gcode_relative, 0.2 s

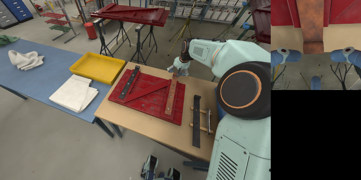R 632 221 102, 36 5 -93, 38 90 20, 53, tips 0 -35 136, 30 17 136, -30 17 136. Base. Camera 40 244 582, 52 27 -81, 46 -89 0

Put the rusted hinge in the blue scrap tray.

G91 G1 X-14.0 Y-2.9 Z11.4 A4.8 B3.7 C-12.9 S53.2
